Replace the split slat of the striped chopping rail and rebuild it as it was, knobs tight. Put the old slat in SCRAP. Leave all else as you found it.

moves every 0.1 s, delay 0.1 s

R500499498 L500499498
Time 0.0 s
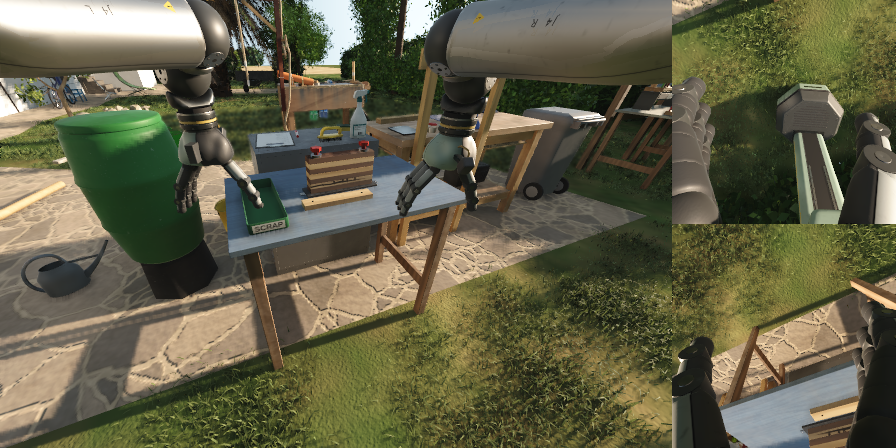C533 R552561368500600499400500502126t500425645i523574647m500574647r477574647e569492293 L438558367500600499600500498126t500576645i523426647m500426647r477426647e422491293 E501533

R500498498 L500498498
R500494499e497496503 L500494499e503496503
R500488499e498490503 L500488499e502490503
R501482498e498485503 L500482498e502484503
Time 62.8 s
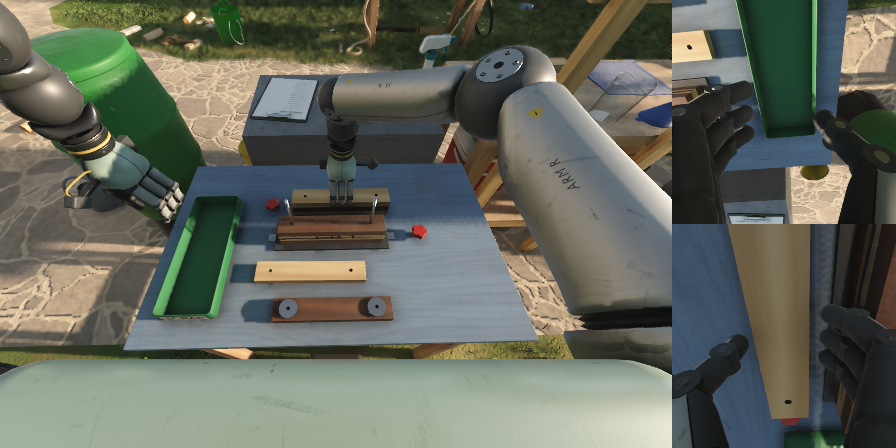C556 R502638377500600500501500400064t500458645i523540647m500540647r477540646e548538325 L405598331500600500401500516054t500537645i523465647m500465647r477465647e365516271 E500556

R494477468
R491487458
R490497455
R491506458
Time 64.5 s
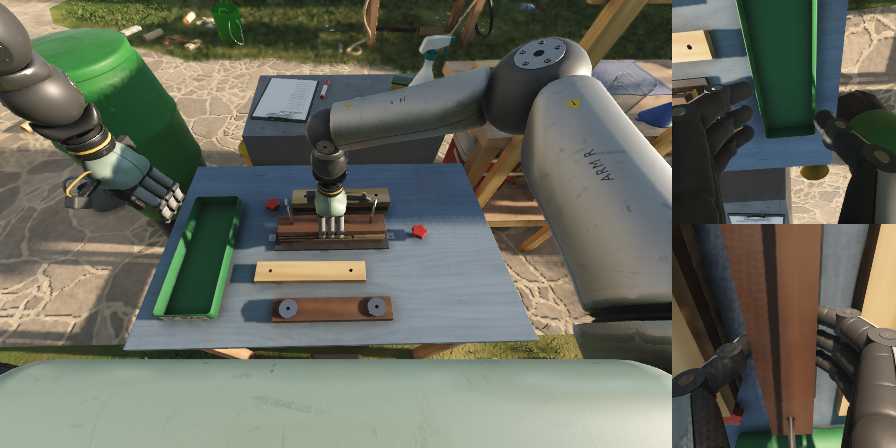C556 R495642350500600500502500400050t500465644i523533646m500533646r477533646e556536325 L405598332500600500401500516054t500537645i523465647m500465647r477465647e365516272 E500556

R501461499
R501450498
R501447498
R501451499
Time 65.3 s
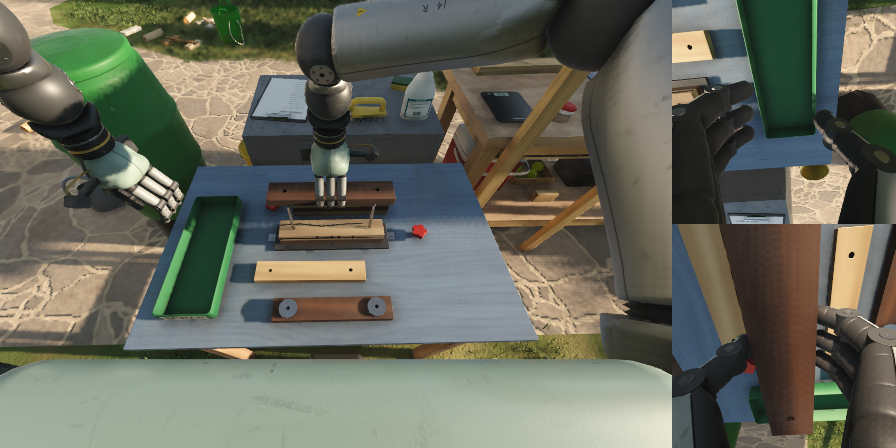C556 R495610352500600500502500400050t500465644i523533646m500533646r477533646e559514320 L405598332500600500401500516054t500537645i523465647m500465647r477465647e364516272 E500556

R509499534e487503501
R511508543e482512504
R512517544e480522508
R510529536
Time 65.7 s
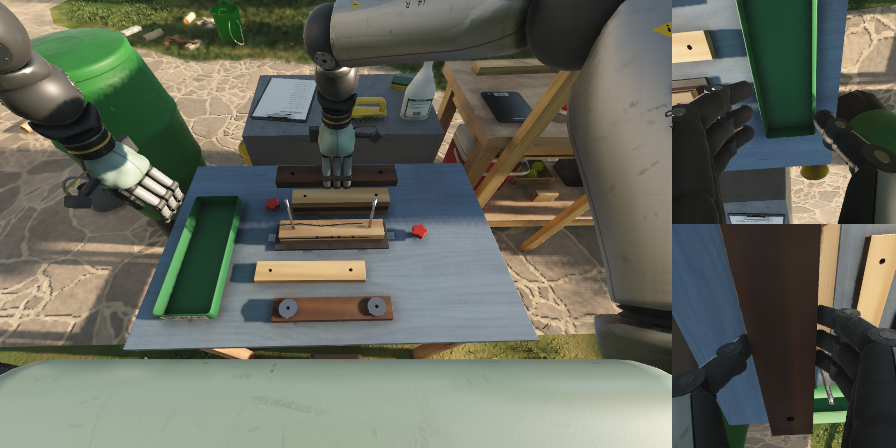C556 R499611369500600499502499400050t500465644i523533646m500533646r477533646e554514320 L405598332500600500401500516054t500537645i523465647m500465647r477465647e365516272 E500556

R507539524
R505546512
R503545503
R501536499
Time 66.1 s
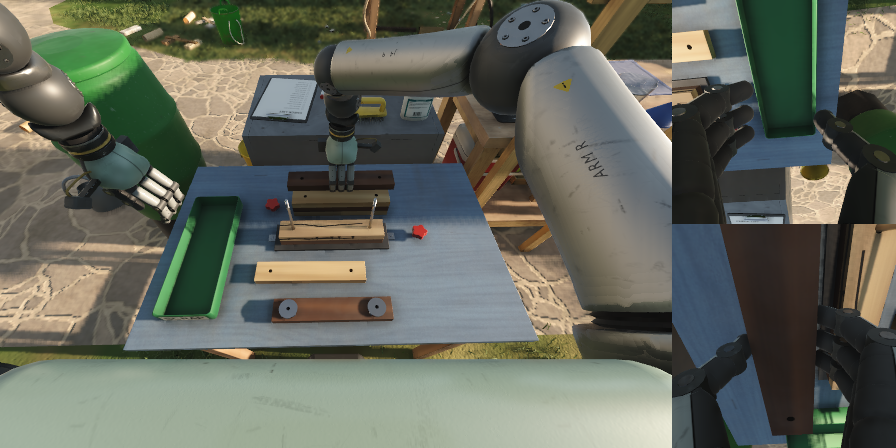C556 R502629378500600499502499400050t500465644i523533646m500533646r477533646e548528323 L405598331500600500401500516054t500537645i523465647m500465647r477465647e365516271 E500556

R501526498t500524494i500487498m500487498r500487498
R501516498t500507499i500496500m500496500r500496500
R501509498t500499500i500501500m500501500r500501500
hold
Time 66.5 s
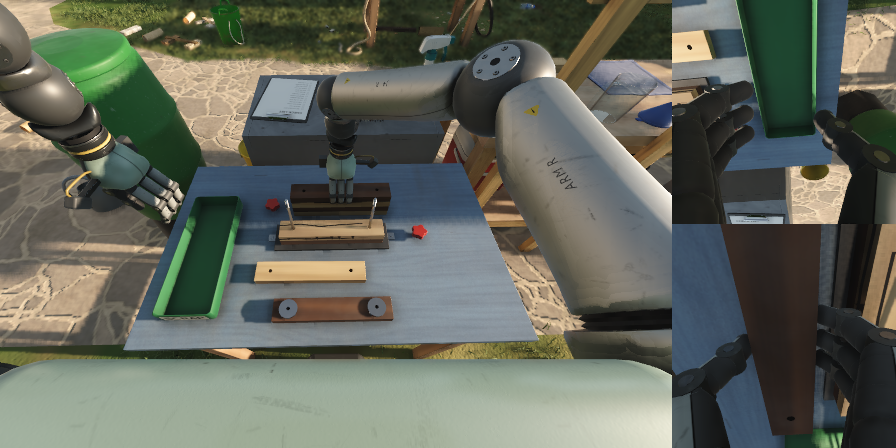C556 R502640378500600500502500400051t500464644i523534647m500534647r477534647e547536325 L405598331500600500401500516054t500537645i523465647m500465647r477465647e364516271 E500556

hold
Rt500500499i500501500m500501500r500501500
R502499499t500497500i500503500m500503500r500503500
Rt500495500i500506500m500506500r500506500
Rt500495501m500505500r500505500
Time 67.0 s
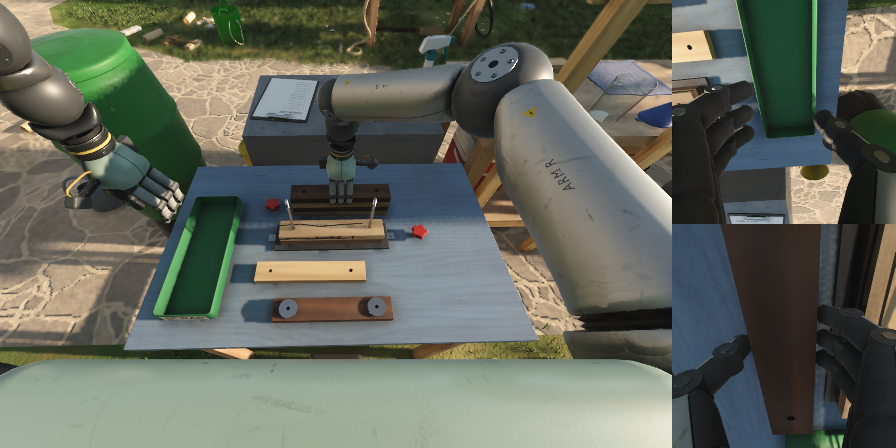C556 R502640378500600500502500400056t500462644i523535647m500535647r477536647e547537325 L405598332500600500401500516054t500537645i523465647m500465647r477465647e364516272 E500556

Rt500497501i500503500m500503500r500503500
R501496498 L501496499t500504500i500496500m500497500r500496500
R501490498 L501491499t500505500i500495500m500495500r500495500
R502480496 L505488499500501500500e505491502
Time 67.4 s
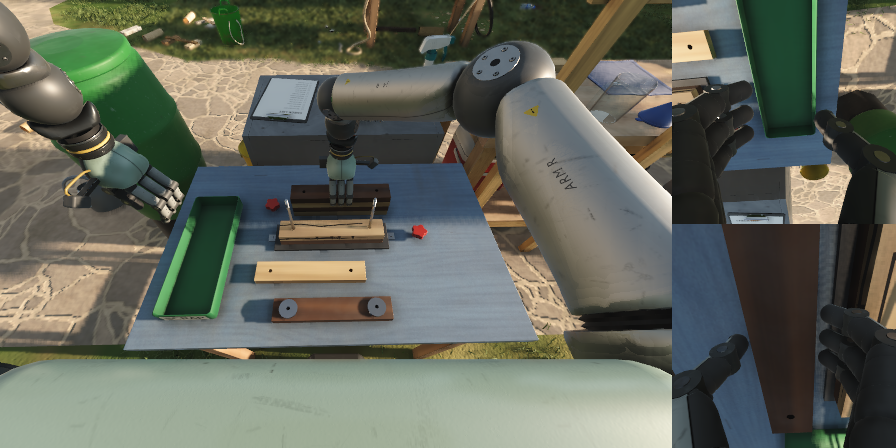C556 R502639378500600500502500400064t500458645i523540647m500540647r477540647e547536325 L405597332500600500401500516056t500538645i523463647m500464647r477463647e365516272 E500556

R503470491 L510489500500503500500e508488505
R506471480t500501500 L519492502500507500500
R510478467 L528496504500512500500
R514488455 L537498507500516500500
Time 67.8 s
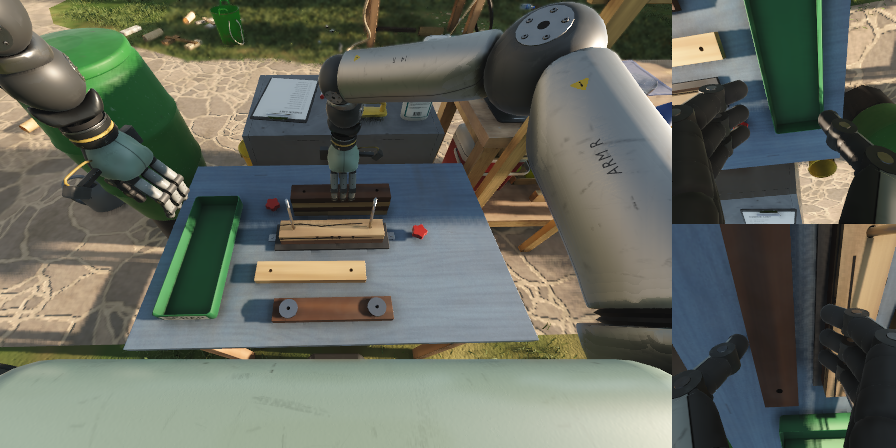C556 R503629374500600500501500400064t500458645i523540647m500540647r477540647e553528324 L409593332500600500402500521063t500541645i523461647m500460647r477460647e367512273 E500556

R515495449e535487495 L546499509500520500500
R515499447 L550499509500522500500
R515500446499501500500 L550499509500522500500e532484529
R515499444 L552499509500522499500e535485529
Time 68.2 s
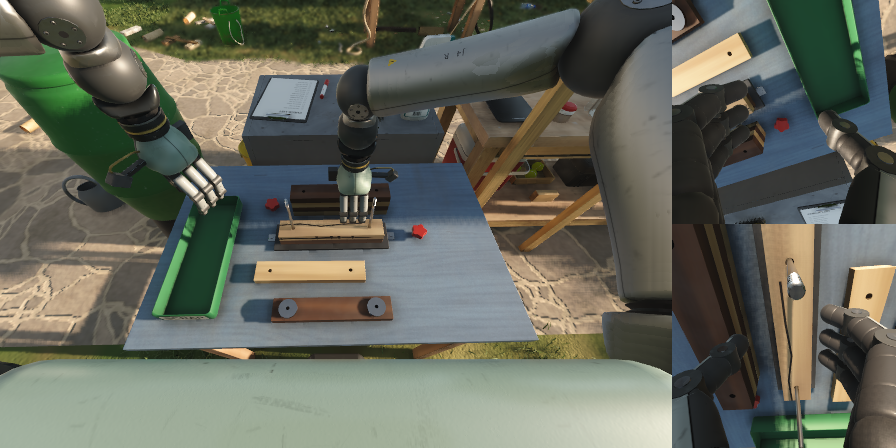C556 R508626354500600501501501400064t500458645i523540647m500540647r477540647e568522322 L426593336499600500412500548063t500541645i523460647m500460647r477460647e377506284 E500556

R515499445 L553499509501523499500e537488528
R515500445 L553500509501523499500e539491528
R515500447 L552499509500523499500e540493526
R513501454 L551499510500522500500e542494524
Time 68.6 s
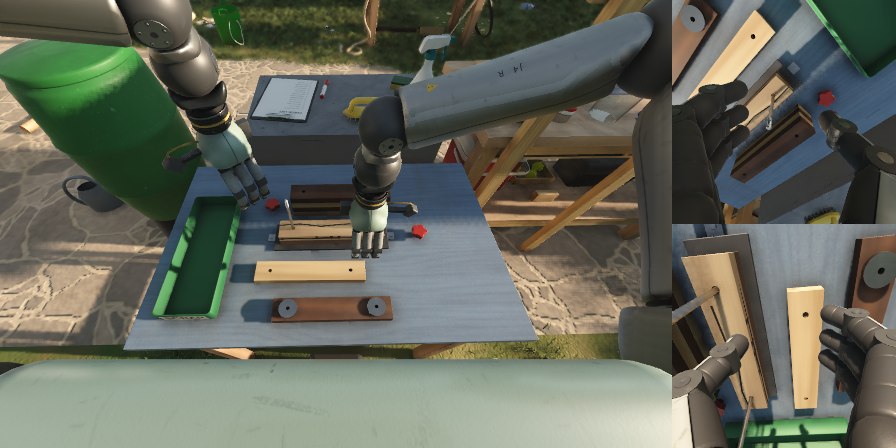C556 R515626330500600501500501400064t500458645i523540647m500540647r477540647e580521319 L449593341500600500434500575063t500541645i523460647m500460647r477460647e393500297 E500556

R511503463 L550499510501522500500e543495521
R507505474 L551500510501523499500e544497519
R503508487 L550500509500523499500e545499516
R501508495 L548505509500521500500e545502515
